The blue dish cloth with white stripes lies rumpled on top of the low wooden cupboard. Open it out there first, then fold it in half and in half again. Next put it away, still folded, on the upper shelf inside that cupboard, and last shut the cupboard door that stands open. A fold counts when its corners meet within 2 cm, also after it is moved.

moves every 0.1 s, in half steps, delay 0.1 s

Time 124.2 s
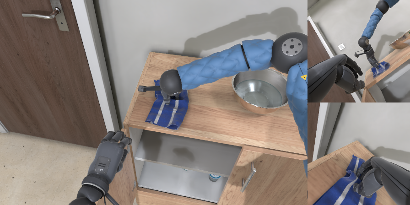C550 R510676404500600503512497599022t517530623i525569624m506569624r485569621e579596365 L477662344520567572482575436015t517469624i525438625m506437624r486437621e456648219

Rt500489501i500503500m500503500
R503506496t500489501
Rt500495501i500499500m500499500r500498500
Rt500505500i500497500r500495500
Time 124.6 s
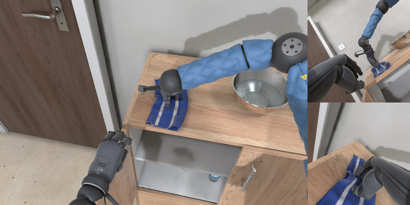C550 R510676404500600502512498599030t517525623i526571624m506571624r485571621e579596365 L477662344520567572482575436015t517469624i525438625m506437624r486437621e456648219

Rt501516497i499491498m500496499
Rt503526492i499486496m500493498
Rt503527490i499485495m500492497r500498500
Rt502518493i499490497m500493498r500497500
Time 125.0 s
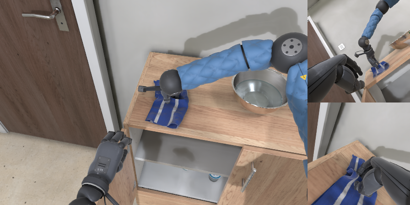C550 R510677404500600502512498599004t518542619i525560622m506566623r486566621e579596365 L477662344520567572482575436015t517469624i525438625m506437624r486437621e456648219

Rt501507498i500494499m500496500r500496500
R503502496t501502500i500496500m500499501
R503504496t500498501i500498500r500497500
R503506496t500496502i500499500m500500501r500497500
Rt500494503i500501501
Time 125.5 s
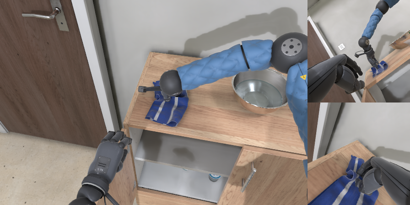C550 R510677404500600503512497599001t518543619i525559622m506562622r486561621e579596365 L477662344520567572482575436015t517469624i525438625m506437624r486437621e456648219

Rt500493503i500502501m500501501
Rm500502501
Rt499494502i500503501m500502501r500501500
Rt499492503i500503502m500501502r500502500
Rt499496501i500503501m500502501r500500499
Rt500503499i500499500m500500501r500499500
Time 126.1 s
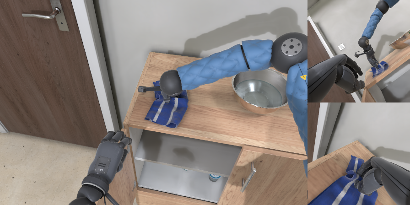C550 R510676404500600503512497599005t518539621i525560623m506562623r486560621e578596365 L477662344520567572482575436015t517469624i525438625m506437624r486437621e456648219

Rt501509498i500496499m500498500r500498500
R505506497t501511497i500495499m500497500
Rt502518493i499490497m500495499
R503506496t503521490i499487495m500494498r500498500
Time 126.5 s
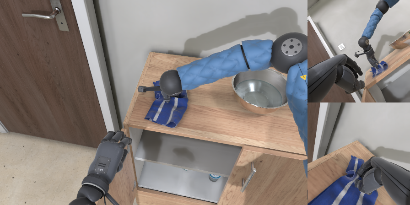C550 R510676404500600503512497599000t518543621i525559623m506560623r486559621e579596365 L477662344520567572482575436015t517469624i525438625m506437624r486437621e456648219

Rt503521489i499486494m500493497
Rt504521489i499485494r500498500
Rt504521489m500493497
Rt504522489r500499500
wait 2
Ri499484494m500492497r500499500
hold
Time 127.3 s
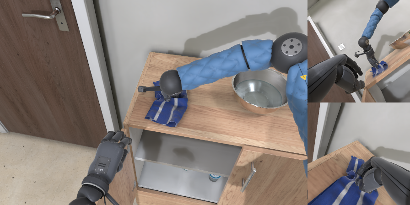C550 R510676404500600503512497599000t517546620i525559624m506559623r487556621e578596365 L477662344520567572482575436015t517469624i525438625m506437624r486437621e456648219

hold
R503494496t504522488
R503488496
R503474496
R503454496r500499500
R504436493496500501500
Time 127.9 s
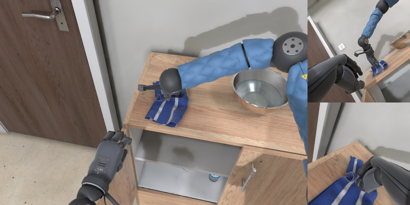C550 R510673404500600502512498599000t516546620i525558624m506559623r487556621e580594365 L477662344520567572482575436015t517469624i525438625m506437624r486437621e456648219

R506426489492502500500i499484493
R510420480487502501500m500492497
R513418468481502502500
R512426451477502501500
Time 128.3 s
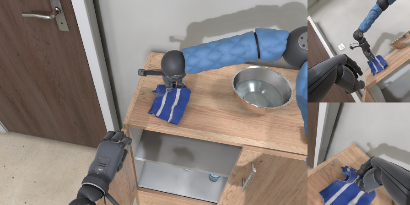C550 R511659401499600496513504599000t516546620i525558624m506559623r487555621e585590363 L477662344520567572482575436015t517469624i525438625m506437624r486437621e456648218

R511440437475502503500
R508460420475502503500
R505476407475502503500
R500486400475502501500
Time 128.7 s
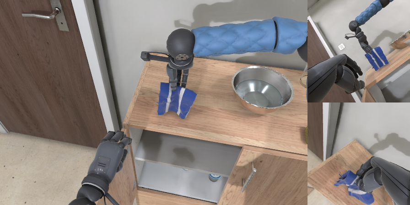C550 R513647388497598478514522597000t516546620i525558624m506558623r487555621e590586361 L477662344520567572482575436015t517469624i525438625m506437624r486437621e456648218

R498492400477500501500
R501496408479500502500
R500496420483502503500
R500496443487502501500
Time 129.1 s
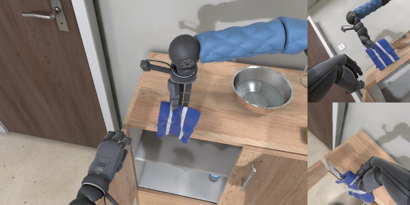C550 R513645364495592461514540591000t516546620i525558624m506558623r487555621e592584359 L477662344520567572482575436015t517469624i525438625m506437624r486437621e456648219

R499496463491500502500
R502496482
R502496492
hold
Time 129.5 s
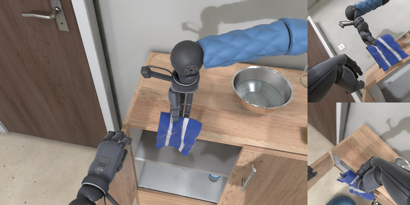C550 R513644357493590456514544589000t516546620i525558624m506558623r487555621e592583359 L477662344520567572482575436015t517469624i525438625m506437624r486437621e456648219

hold
hold
hold
hold
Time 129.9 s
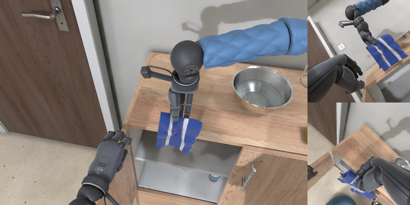C550 R513644357493590456514544589000t516546620i525558624m506558623r487555621e592583359 L477662344520567572482575436015t517469624i525438625m506437624r486437621e456648219

hold
hold
hold
hold
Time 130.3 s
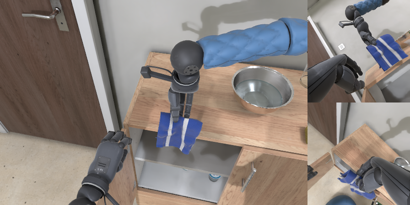C550 R513644357493590456514544589000t516546620i525558624m506558624r487555621e592583359 L477662344520567572482575436015t517469624i525438625m506437624r486437621e456648219

hold
hold
hold
hold
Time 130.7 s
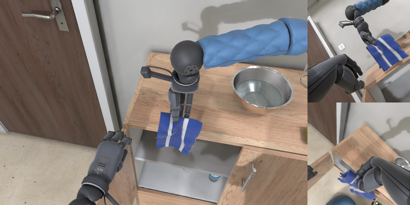C550 R513644357493590456514544589000t516546620i525558624m506558624r487555621e592583359 L477662344520567572482575436015t517469624i525438625m506437624r486437621e456648219

hold
hold
hold
hold
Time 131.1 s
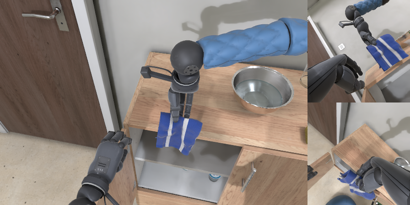C550 R513644357493590456514544589000t516546620i525558624m506558624r487555621e592583359 L477662344520567572482575436015t517469624i525438625m506437624r486437621e456648219

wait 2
R500498500502496500500
R497496504506488501500
R492496509512480502500e491506504
R489494514516472503500
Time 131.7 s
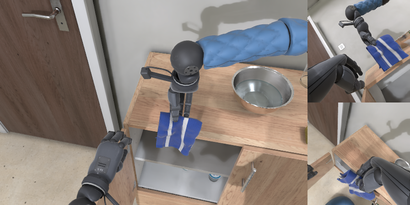C550 R512644358495591459508542591000t516546620i525558624m506558624r487555621e592584359 L477662344520567572482575436015t517469624i525438625m506437624r486437621e456648219

R486494518520464504500
R484494519522460504500
R484494519524458505500
R484494519523458507500
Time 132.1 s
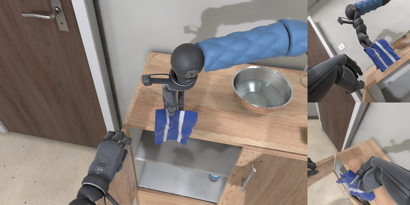C550 R509644363503596472481528594000t516546620i525558624m506558624r487555621e592584360 L477662344520567572482575436015t517469624i525438625m506437624r486437621e456648219

R486494520521458506500
R485494521521458506500
R486498520521458508500i499484494
R486500518518458512500
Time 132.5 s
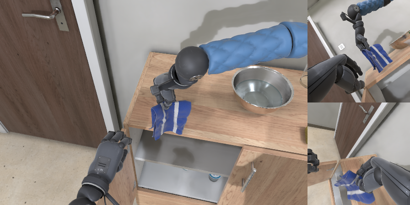C550 R506644369504599490450511586000t516546620i525558623m506558624r487555621e596587362 L477662344520567572482575436015t517469624i525438625m506437624r486437621e456648219

R489500516516456513500
R489502516513456515500t505522488
R487504516511456517500t505523488i499484493
R487504516509456514500m500492497
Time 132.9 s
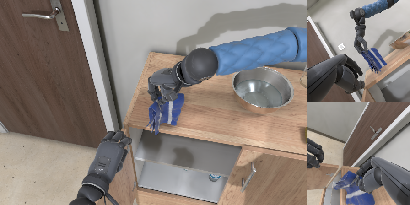C550 R503645373497600500427498568000t516546620i524557624m506558623r487555621e602593365 L477662344520567572482575436015t517469624i525438625m506437624r486437621e456648219

R489504516509456514500
R489504516511458517500r500499500
R491504514509462514500
R492502511508466512500
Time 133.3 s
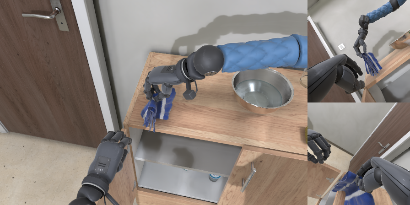C550 R499646377485599505410484540000t516546620i524558624m506558624r487554621e608602368 L477662344520567572482575436015t517469624i525438625m506437624r486437621e456648218

R492500509506476509500
R497498505505484507500
hold
hold
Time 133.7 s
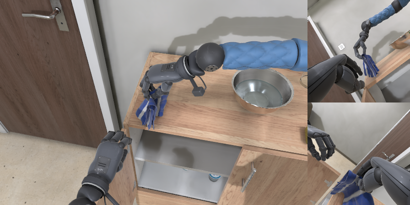C550 R497647380477597505405476521000t516546620i524557624m506558624r487554621e610607369 L477662344520567572482575436015t517469624i525438625m506437624r486437621e456648218

hold
hold
hold
R501498494
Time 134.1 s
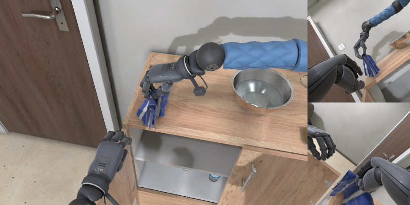C550 R497647380476597505405476520000t516546620i524557624m506558624r487554621e610607369 L477662344520567572482575436015t517469624i525438625m506437624r486437621e456648218

hold
hold
R501496496
hold
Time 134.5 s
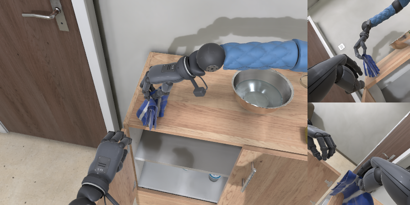C550 R497647380476597505405476520000t516546620i524557624m506558624r487554621e610607369 L477662344520567572482575436015t517469624i525438625m506437624r486437621e456648218

hold
hold
hold
hold
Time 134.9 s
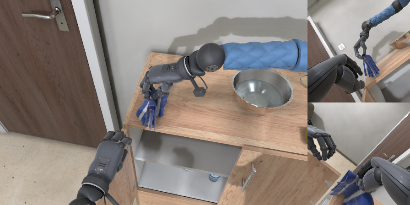C550 R497647380476597505405476520000t516546620i524557624m506558624r487554621e610607369 L477662344520567572482575436015t517469624i525438625m506437624r486437621e456648218

hold
hold
hold
hold
